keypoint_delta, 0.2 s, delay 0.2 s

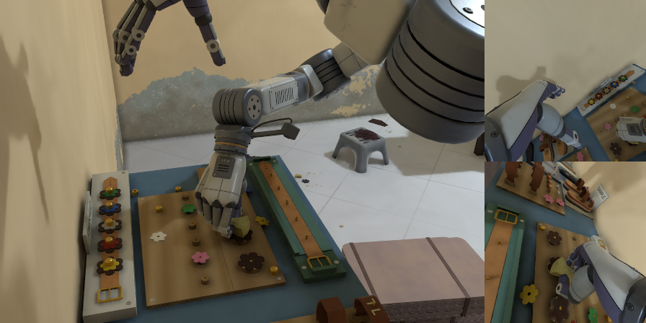R -28 534 716, 0 100 0, -28 0 -96, 5, tips 19 31 107, 18 59 109, 7 44 72, -9 40 64, -21 39 58. L -92 190 625, 0 100 0, 99 0 14, 96, tips 15 12 123, 21 -106 124, 4 -106 125, -13 -107 122, -28 -104 102. Base. Camera 546, -1 48 88, 100 1 0

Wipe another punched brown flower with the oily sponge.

R498486529499500497501500505t499501499i501495498m500500499r500500499l500500500 L499501500500499500500499500 B500500500
